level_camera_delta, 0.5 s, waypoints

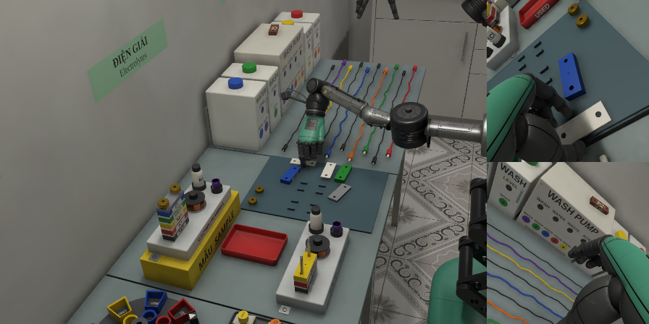R 389 590 1680, 0 100 0, -94 0 35, 96, tips 15 -12 123, 21 106 124, 4 106 125, -13 107 122, -28 104 102. L 118 908 1341, -1 100 0, 35 0 94, 20, tips 15 -23 124, 15 -71 126, 6 -43 74, -10 -40 66, -21 -39 60. Base. Camera 929, -5 56 83, 100 8 0

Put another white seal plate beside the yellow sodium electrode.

R500500500501500500500 L500501500500500500491t500493499i500507499m500500497r500500497l500500498 B500500500
